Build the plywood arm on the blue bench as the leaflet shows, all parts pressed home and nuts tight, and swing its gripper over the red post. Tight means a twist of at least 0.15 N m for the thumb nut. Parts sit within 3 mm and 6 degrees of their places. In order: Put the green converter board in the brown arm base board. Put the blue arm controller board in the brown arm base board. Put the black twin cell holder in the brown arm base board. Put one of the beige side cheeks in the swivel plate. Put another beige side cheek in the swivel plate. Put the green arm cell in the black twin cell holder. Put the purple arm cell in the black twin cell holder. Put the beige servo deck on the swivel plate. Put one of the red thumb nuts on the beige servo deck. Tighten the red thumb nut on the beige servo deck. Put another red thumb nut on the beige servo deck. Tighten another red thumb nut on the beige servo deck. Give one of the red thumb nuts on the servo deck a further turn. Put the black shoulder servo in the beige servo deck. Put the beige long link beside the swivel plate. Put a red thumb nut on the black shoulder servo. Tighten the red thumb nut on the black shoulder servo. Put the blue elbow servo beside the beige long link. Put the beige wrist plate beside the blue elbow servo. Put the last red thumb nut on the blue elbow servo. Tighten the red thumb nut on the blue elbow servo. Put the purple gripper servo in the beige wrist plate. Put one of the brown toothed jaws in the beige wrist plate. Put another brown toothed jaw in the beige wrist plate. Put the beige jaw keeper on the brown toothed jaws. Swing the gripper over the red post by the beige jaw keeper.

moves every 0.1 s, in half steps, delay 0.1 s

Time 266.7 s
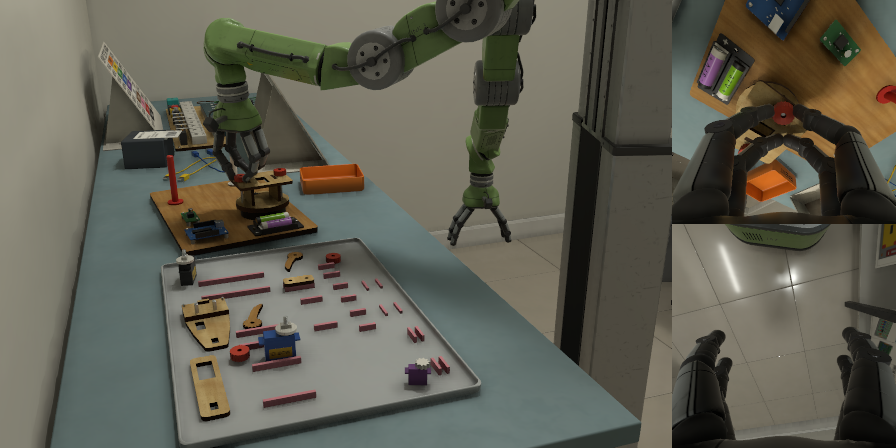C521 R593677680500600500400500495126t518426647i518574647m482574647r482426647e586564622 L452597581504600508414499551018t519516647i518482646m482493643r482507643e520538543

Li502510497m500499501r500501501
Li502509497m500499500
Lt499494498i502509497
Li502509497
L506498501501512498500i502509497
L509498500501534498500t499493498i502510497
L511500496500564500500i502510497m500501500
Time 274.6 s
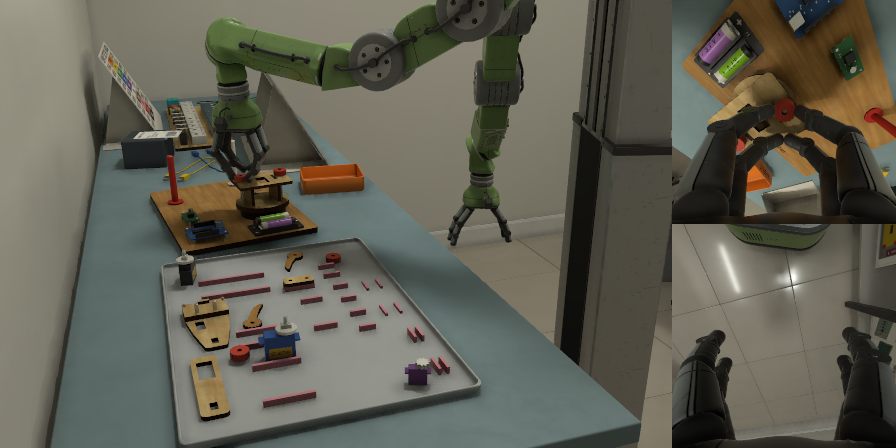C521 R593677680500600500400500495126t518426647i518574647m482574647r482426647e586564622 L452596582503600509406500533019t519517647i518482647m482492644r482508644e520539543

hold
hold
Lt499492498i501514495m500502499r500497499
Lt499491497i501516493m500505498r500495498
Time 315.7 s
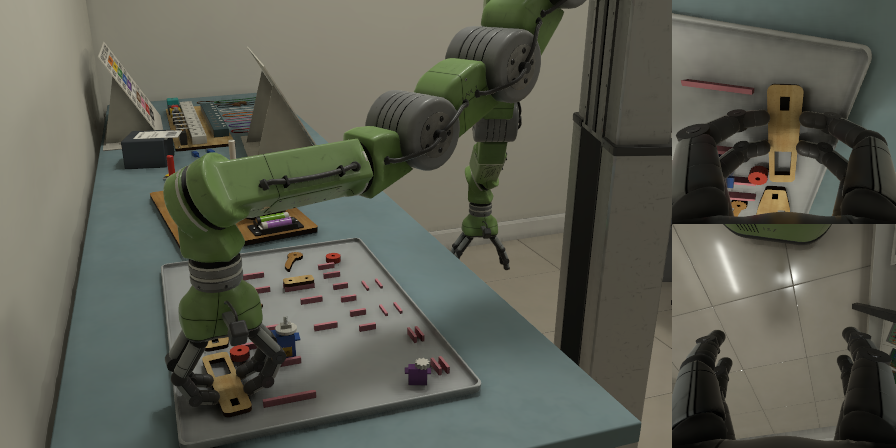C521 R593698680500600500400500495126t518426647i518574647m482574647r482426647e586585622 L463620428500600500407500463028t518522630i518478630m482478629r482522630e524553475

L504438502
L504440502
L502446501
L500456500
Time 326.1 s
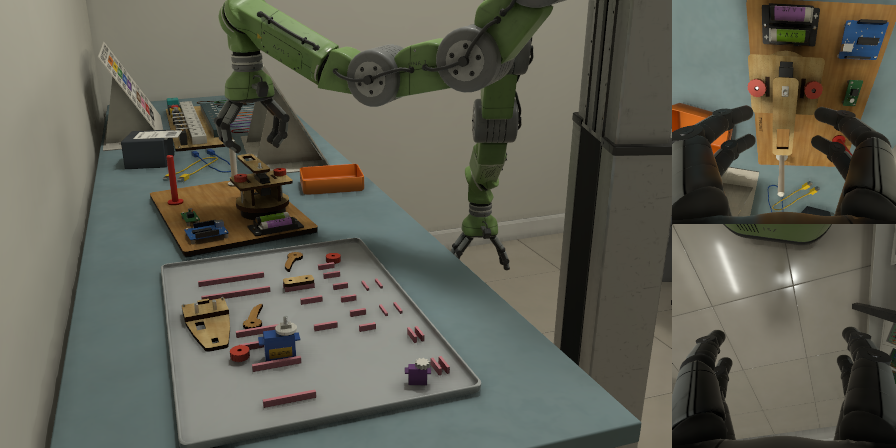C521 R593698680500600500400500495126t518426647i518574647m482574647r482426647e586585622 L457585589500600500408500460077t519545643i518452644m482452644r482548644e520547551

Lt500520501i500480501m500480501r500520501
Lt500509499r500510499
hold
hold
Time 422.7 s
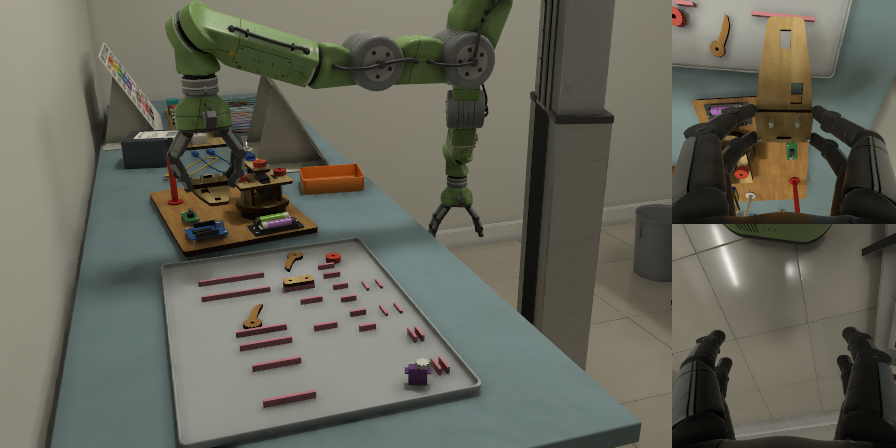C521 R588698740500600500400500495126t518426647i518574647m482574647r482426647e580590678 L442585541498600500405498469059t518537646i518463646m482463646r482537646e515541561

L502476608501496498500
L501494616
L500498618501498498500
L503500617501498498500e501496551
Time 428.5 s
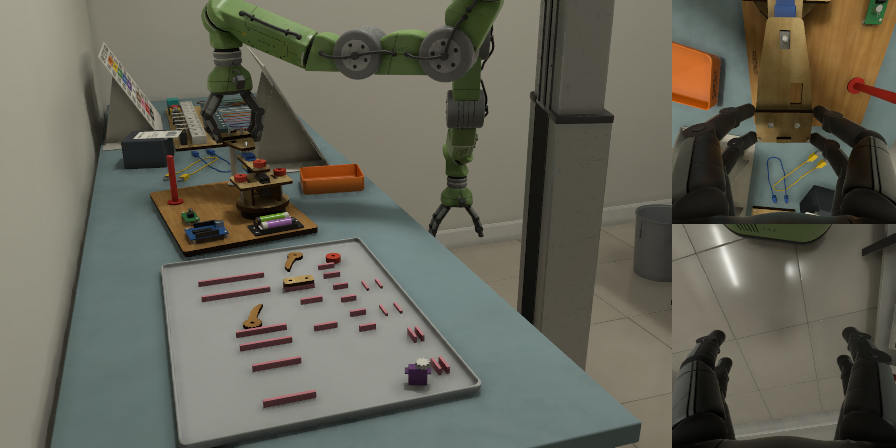C521 R588698740500600500400500495126t518426647i518574647m482574647r482426647e580590678 L443587622500600500408500462063t518539646i518460646m482461646r482540646e514542597

L501458498t500505500i500495500m500495500
L502452496i500497500
L502454496i500499500
L503470499
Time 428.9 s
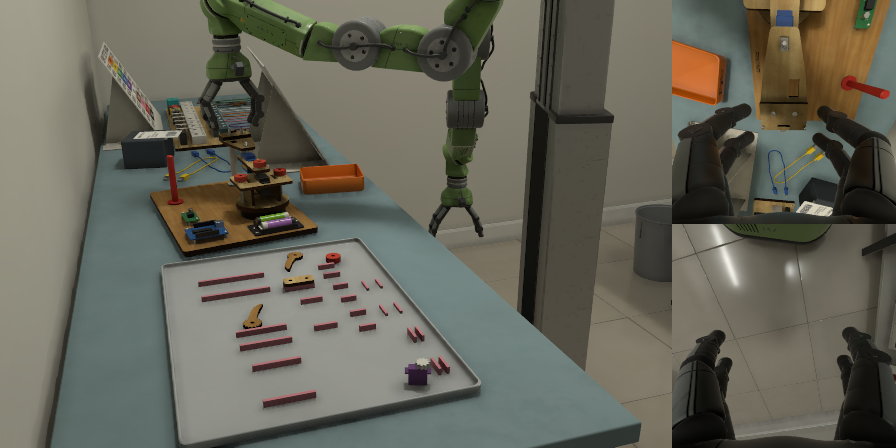C521 R588698740500600500400500495126t518426647i518574647m482574647r482426647e580590678 L443579622500600500407500462073t518545646i518455646m482456646r482544646e513537598

hold
hold
hold
hold
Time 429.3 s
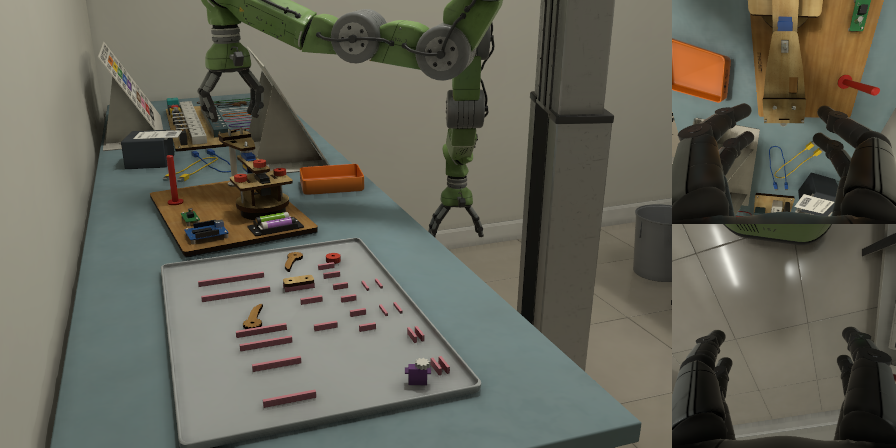C521 R588698740500600500400500495126t518426647i518574647m482574647r482426647e580590678 L443575622500600500407500462074t518545646i518455646m482455646r482545646e513535598

R501494498 L502494496
R501482498e500484500 L502482496e498482499
R502466501e499466502 L502464496e498464499
R502452501e500456500 L503450499e498452499
R501444498e499456493 L503444499e497448501
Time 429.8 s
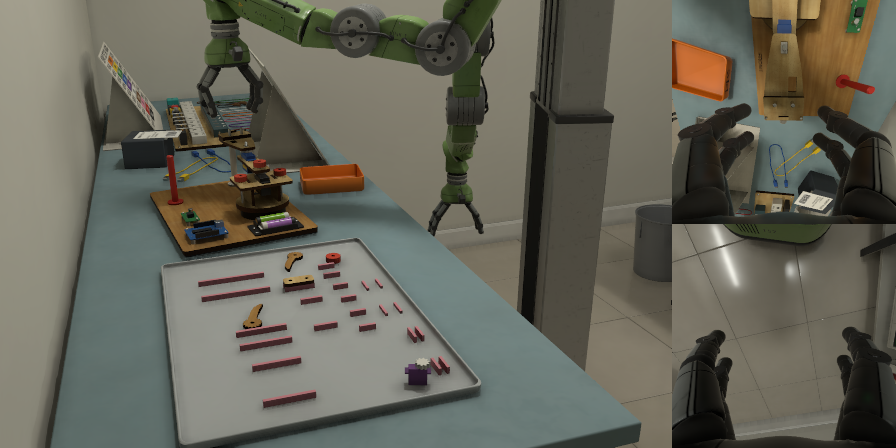C521 R588694740500600500400500495126t518426647i518574647m482574647r482426647e580586678 L443571622500600500407500462074t518545646i518455646m482455646r482545646e513531598

R501448498e500456496 L503448499e497452501
R501454498e500456500 L502454496e498456499
R501458498e500458500 L503458497e498458499
R501462498e501458503 L501462498e498460499
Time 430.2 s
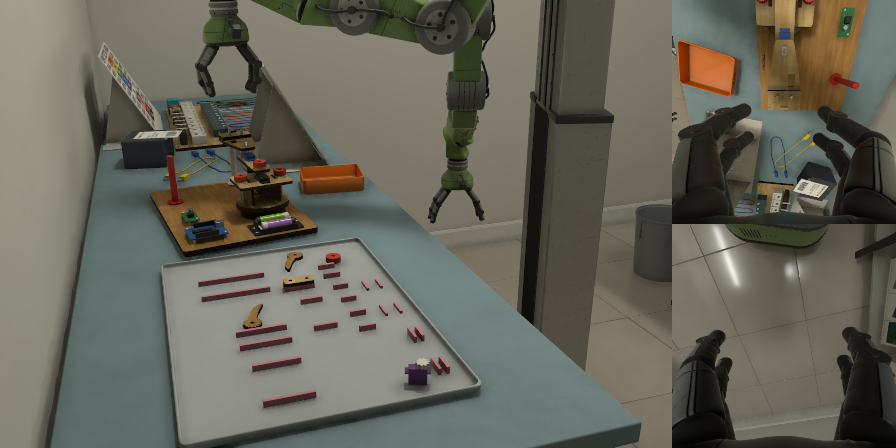C521 R588683740500600500400500495126t518426647i518574647m482574647r482426647e580577677 L443561622500600500407500462074t518545646i518455646m482455646r482545646e513521598

R501476498e500464509 L503476499e498472499
hold
hold
hold
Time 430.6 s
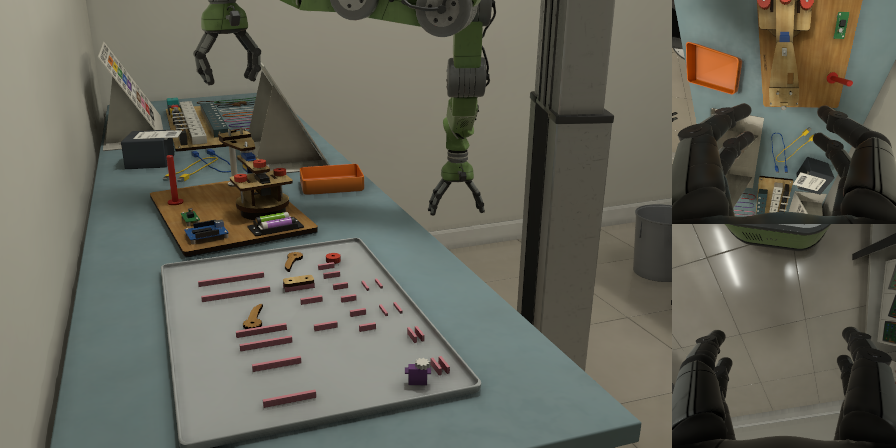C521 R588678740500600500400500495126t518426647i518574647m482574647r482426647e580570678 L443556622500600500407500462074t518545646i518455646m482455646r482545646e513515598

hold
hold
L512500477500482500500t500494500i500506500m500506500r500494500
Re499500502 L524506456500462500500t500488500i500512500m500511500r500489500e524502476
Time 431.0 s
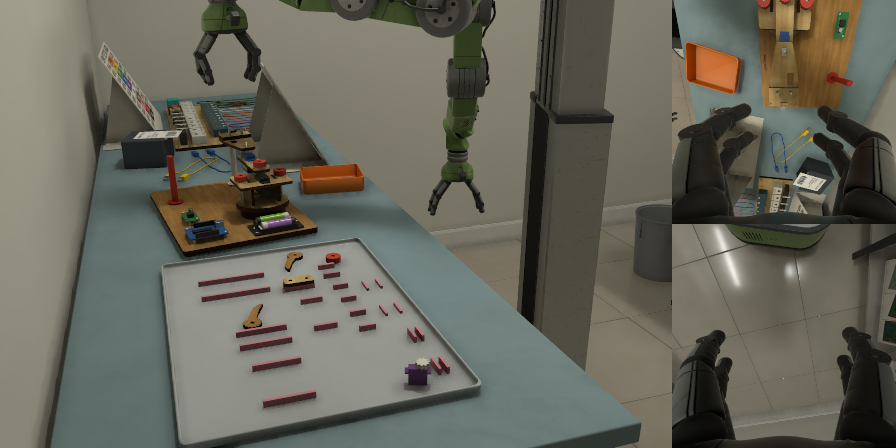C521 R587678740500600500400500495126t518426647i518574647m482574647r482426647e580570678 L443556622500600500408500461073t518545646i518455646m482455646r482544646e513515598

L530510437498446499500t500488500i500512500m500512500r500488500e534506467
L531512424498436499500t500488500i500512500m500512500r500488500e533508464
Re500496504 L529514421498432499500t500489500i500512500m500512500r500488500e531506464
L524514421496430498500t500498500i500504500m500504500r500496500e526508466
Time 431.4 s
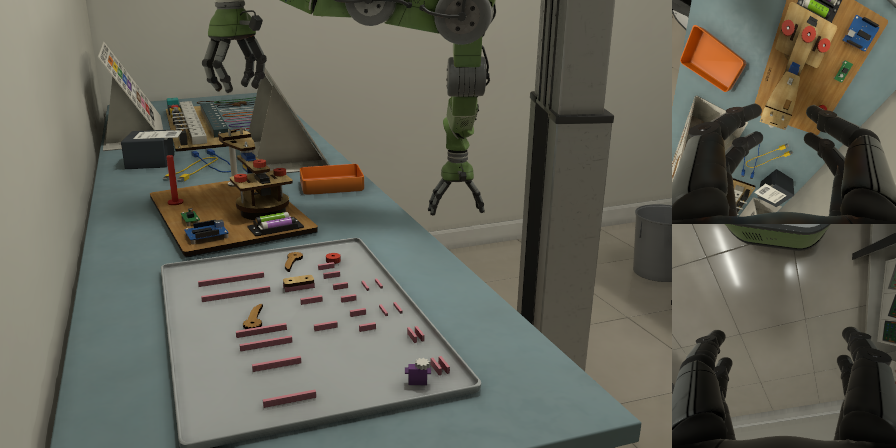C521 R588678740500600500400500495126t518426647i518574647m482574647r482426647e580570679 L449558609500600499432499427046t518531646i518468646m482468647r482532647e519517591

L518516420496430498500t500493499i500511498m500510498r500490498e521510468
L513514421496430498500t500497500i500503500m500503500r500497500e516508468
Re500506496 L512514418498430499500t500496499i500505499m500505499r500495499e514510469
L512512418497430501500t500492498i500511497m500511497r500488497e511510470
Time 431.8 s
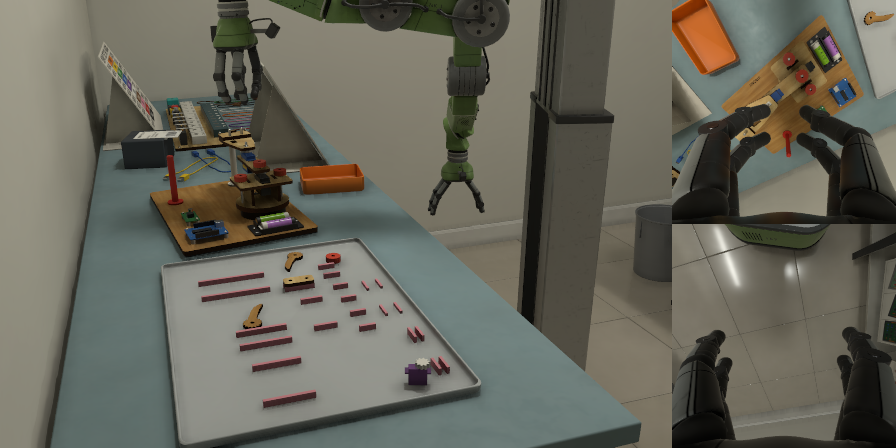C521 R587678740500600500400500495126t518426647i518574647m482574647r482426647e580569679 L452561592501600498476498403031t518524646i518477646m482476646r482523646e525519584

L513512416496430500500t500499500i500502500m500502500r500498500e511510470
L515512412496430500500t500495500i500507499m500506499r500494499e509510469
L518516410495430502500t500504501i500493502m500494502r500507502
L520514406495430502500t500503501
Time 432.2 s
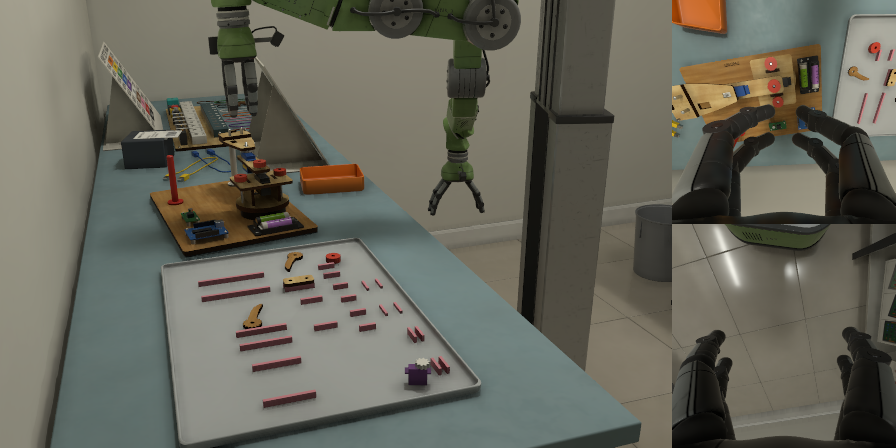C521 R588678740500600500400500495126t518426647i518574647m482574647r482426647e580571678 L455564574502600496528496404021t518520646i518483645m482482645r482518645e528522577

L524514406495430502500
L529514406495432502500t500502501i500497501m500497501e518510469
L534514404497432503500e520508470
L537512403497430503500
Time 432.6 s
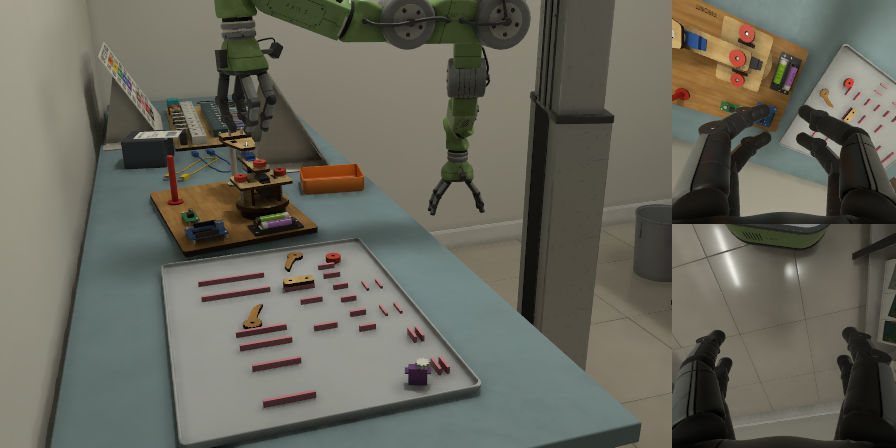C521 R587678740500600500400500495126t518426647i518574647m482574647r482426647e580570678 L460567554503600495572494430031t518523647i518476646m482477646r482523646e531526571

L543514403495430502500
L547514405494432504500
L550514406494432504500e525516474
L557514411494430504500e528510477
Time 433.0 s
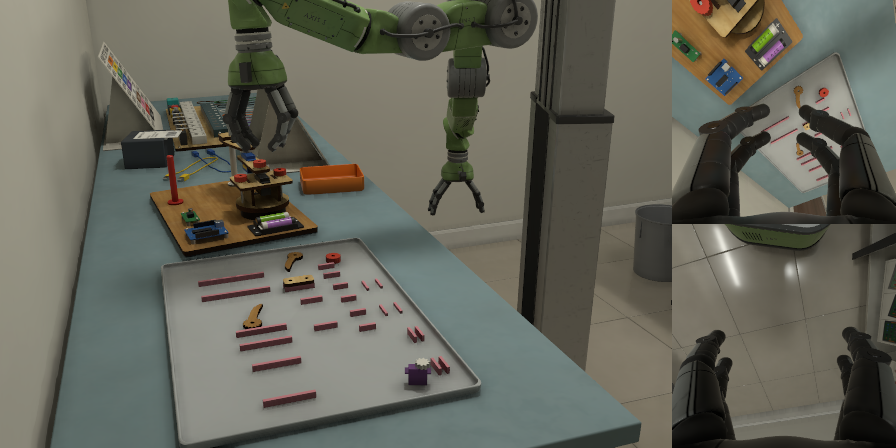C521 R588678740500600500400500495126t518426647i518574647m482574647r482426647e580570678 L469571533503600493597495475032t518524647i518476647m482476647r482524646e535530564

L572510436494432504500
L587510462494436504500
L588514480495444502500
L579528485497454503500
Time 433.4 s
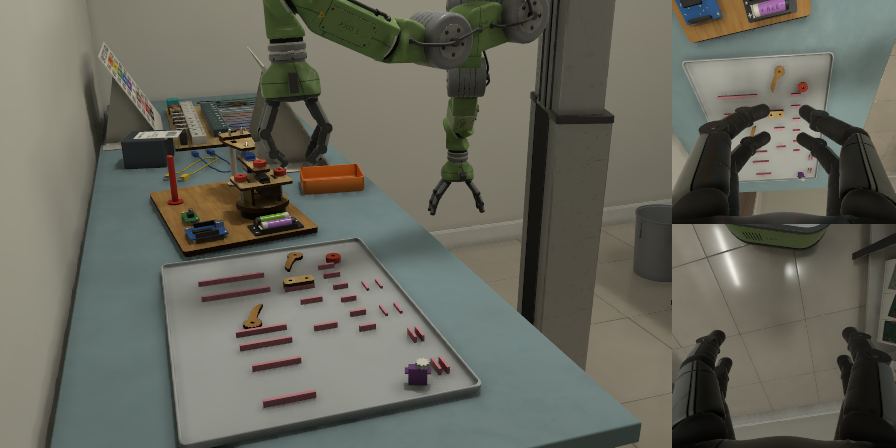C521 R587678740500600500400500495126t518426647i518574647m482574647r482426647e580570678 L485573521503600491597499524032t518524647i518476647m482476647r482524646e545534562

L565562487497474501500
L551598488
L529620493
L510622498e517550510
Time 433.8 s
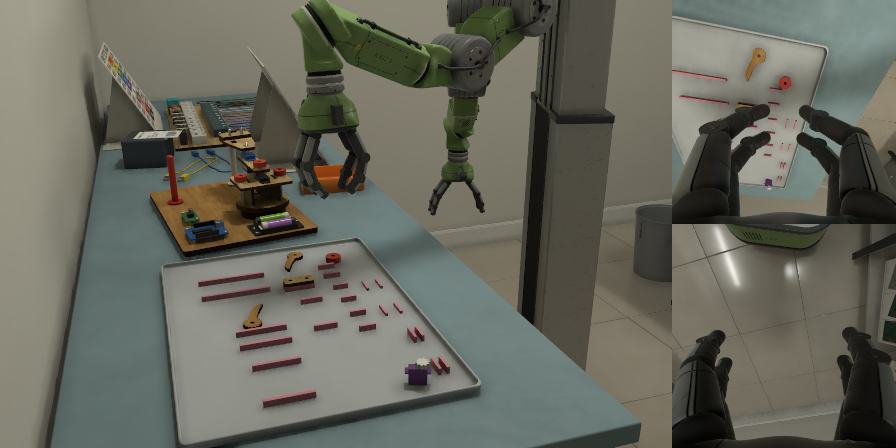C521 R588678740500600500400500495126t518426647i518574647m482574647r482426647e580570678 L497589518504599491592500539032t518524647i518476647m482476647r482524646e555545565

Re501500498 L500598500e510534507
L499564502
R502500501 L500530500
hold
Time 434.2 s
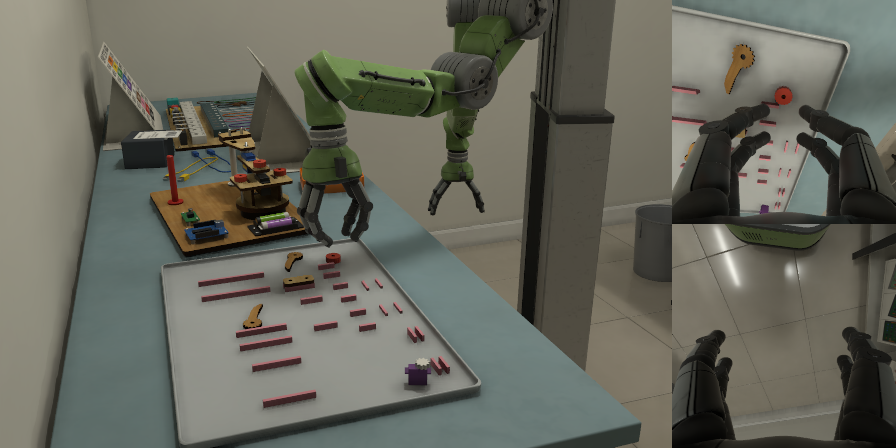C521 R587678740500600500400500495126t518426647i518574647m482574647r482426647e580570678 L498607518505599491592499539031t518524647i518476647m482476647r482524646e558553567

L502498501
hold
hold
hold
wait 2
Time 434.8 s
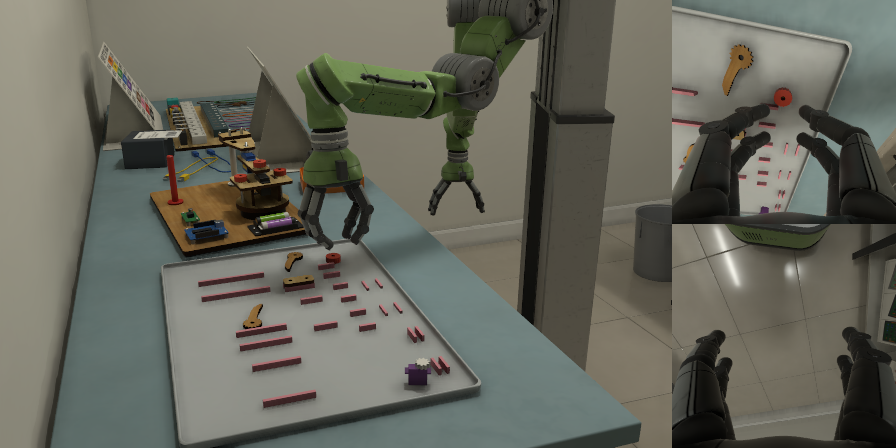C521 R588678740500600500400500495126t518426647i518574647m482574647r482426647e580570678 L498608518504599490592500539031t518524647i518476647m482476647r482524646e558554567

L499500502
hold
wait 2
L500510500
L498522499
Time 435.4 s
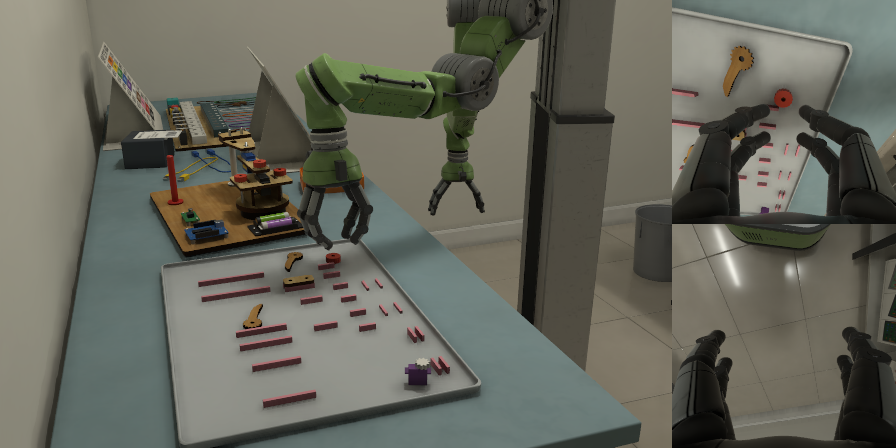C521 R588678740500600500400500495126t518426647i518574647m482574647r482426647e580570678 L497608518504599490592500539031t518524647i518476647m482476647r482524646e558554567

L500528500
L500528500
L500526500
L500520500
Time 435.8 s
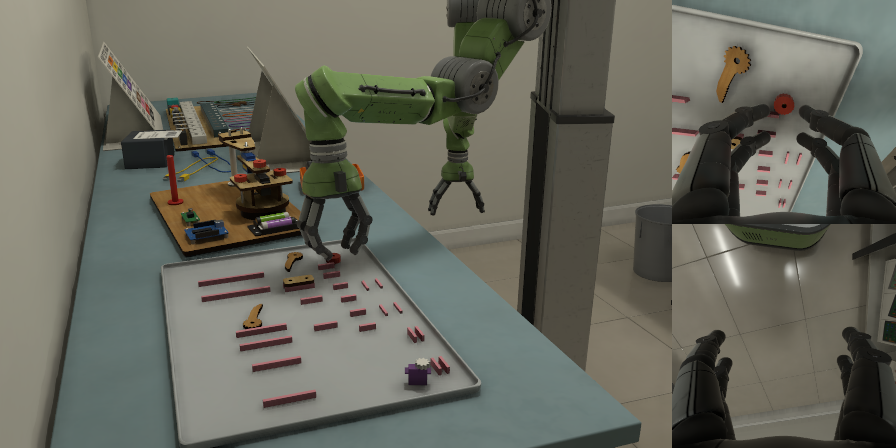C521 R588678740500600500400500495126t518426647i518574647m482574647r482426647e580570678 L497613518504599491592500539031t518524647i518476647m482476647r482524646e558555567

L502516501
L502514501
L502508501
hold
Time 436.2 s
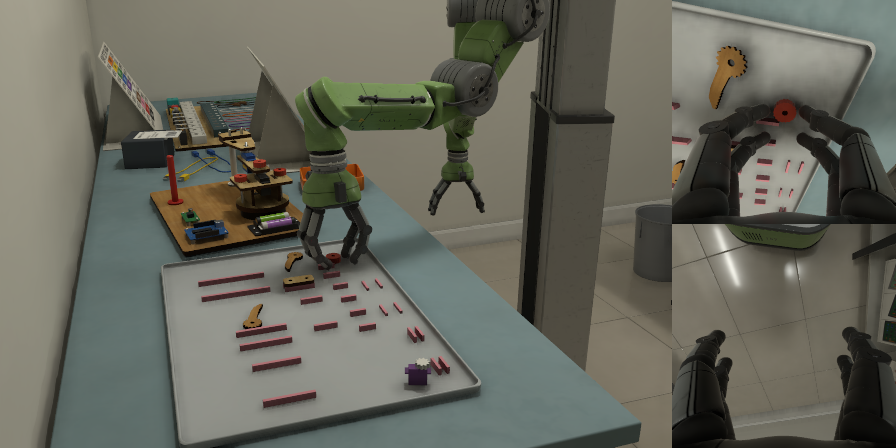C521 R588678740500600500400500495126t518426647i518574647m482574647r482426647e580570678 L497617518504599491592500539031t518524647i518476647m482476647r482524646e558557567

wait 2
Lt500497500i500503500m500503500r500498500
Lt500494500i500505500m500505500r500496500
Lm500505500
Lt500494500i500505500m500505500r500496500
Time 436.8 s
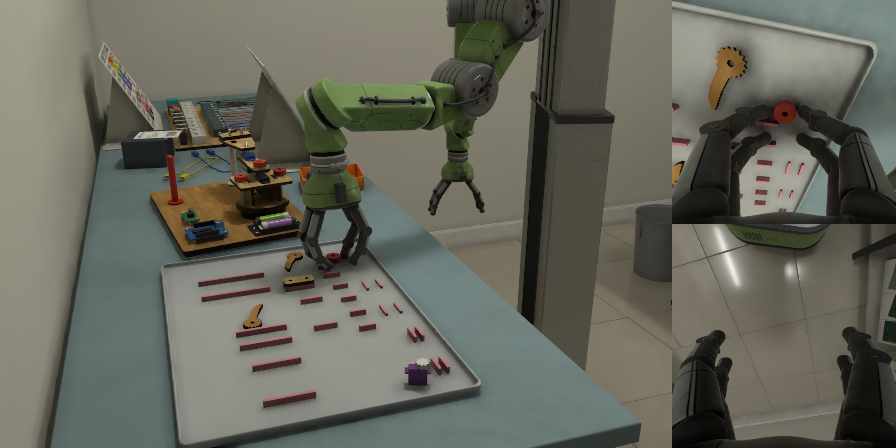C521 R588678740500600500400500495126t518426647i518574647m482574647r482426647e580570678 L497617518504599490592500539028t518521647i518477647m482478647r482522646e558557567

Li500505500m500505500r500496500
Li500506500r500496501
Lt500498499i500502499m500501499r500499500
Lt500493497i500510496m500507497r500494497
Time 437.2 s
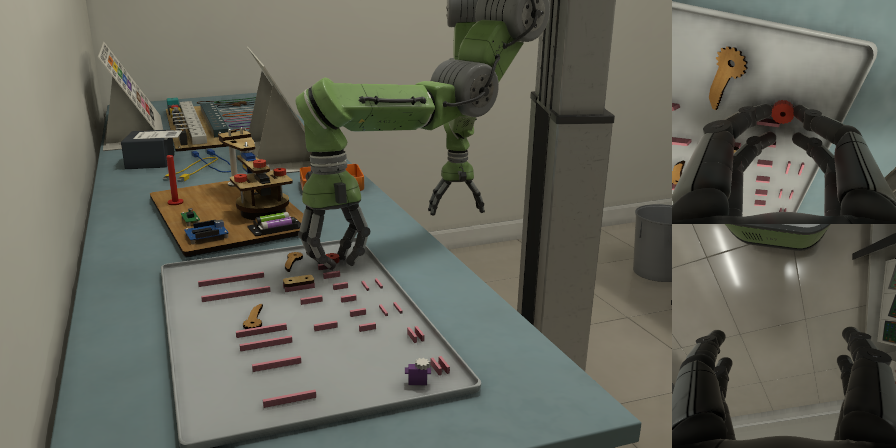C521 R588678740500600500400500495126t518426647i518574647m482574647r482426647e580570678 L497617518504599490592500539021t518517647i518479647m482484647r482518646e558557567

Lt500488495i500516493m500513494r500487494
Lt500487495i500520493m500516494r500485494
Lt500486494i500520492m500513494r500488495
Lt500486494i500521492m500508497r500492497
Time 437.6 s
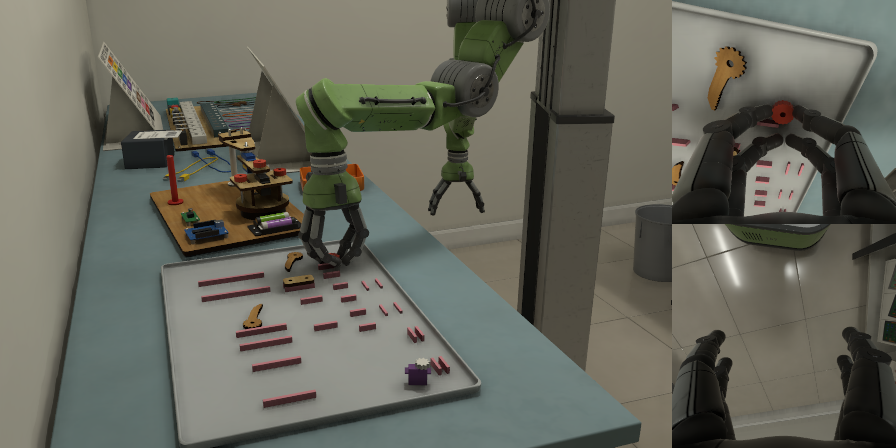C521 R588678740500600500400500495126t518426647i518574647m482574647r482426647e580570678 L497617518504599491592500539018t518515646i518481646m482494642r482508642e558557567

Lt500487495i500519493m500506498r500494498
Lt500488495i500517494m500504498r500496498
L501496498t500489496m500504499r500496499
L503492499i500515495m500503499r500497499
L502486501t500491497i500513496m500501500r500499500
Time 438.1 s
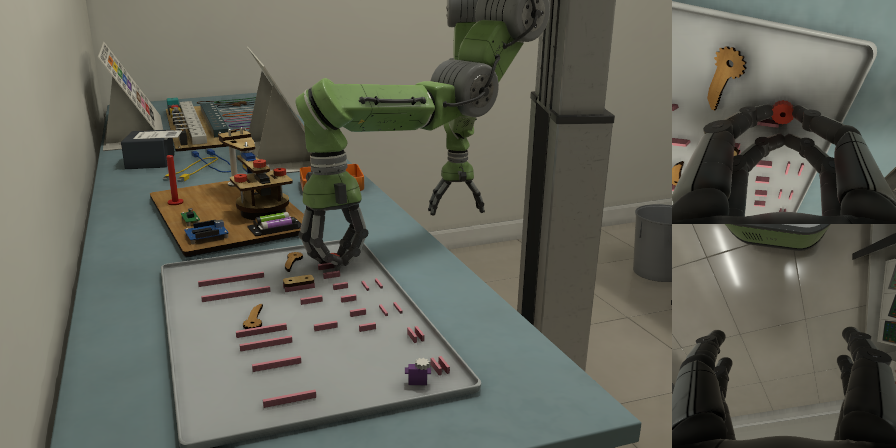C521 R588678740500600500400500495126t518426647i518574647m482574647r482426647e580570678 L497617518504599490592500539018t518515646i518481646m482495642r482507643e558557567

L500480500m500501500
L500466500i500512496m500500499r500501500
L500456500t500492497i500511497m500499500
L500468500i500510497r500501500
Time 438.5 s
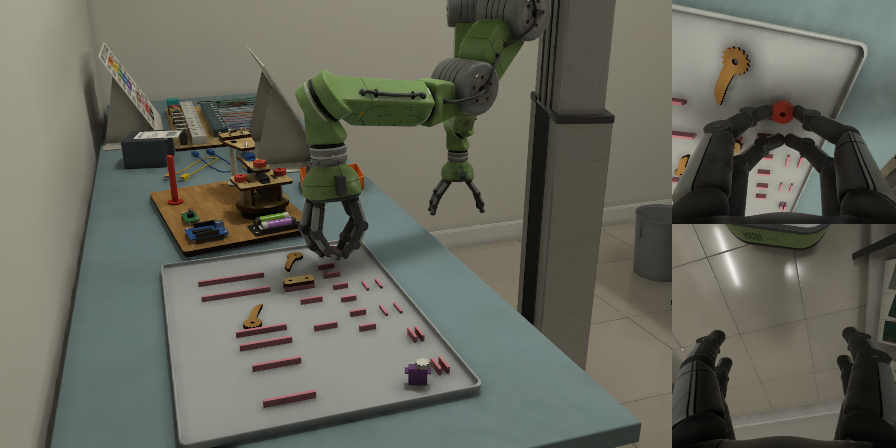C521 R588678740500600500400500495126t518426647i518574647m482574647r482426647e580570678 L497613518504599490592500539019t518515647i518481646m482494643r482508643e558555567

Lm500499501
L503500499i500512496
hold
hold
hold
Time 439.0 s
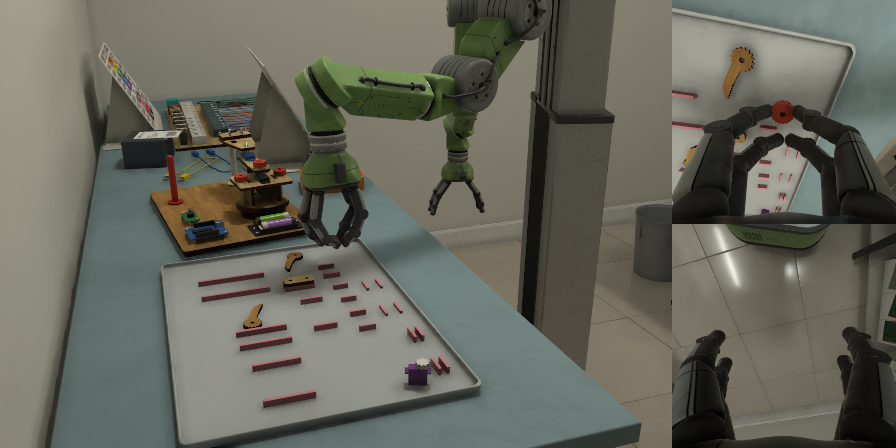C521 R588678740500600500400500495126t518426647i518574647m482574647r482426647e580570678 L497609518504599490592500539019t518515647i518480647m482493644r482509643e558554567

L502466501
L500432500i500511497
L500402500
L497390503
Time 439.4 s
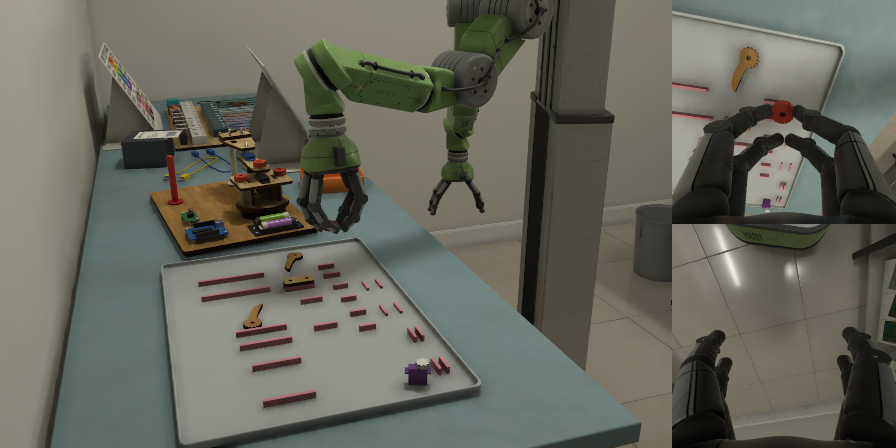C521 R588678740500600500400500495126t518426647i518574647m482574647r482426647e580570678 L497600518504599490592500539019t518515647i518480647m482493644r482509643e557552567

L474394510
L445412519
L416444531501502498500t500493498i500510497r500501501
L404474545501506498500
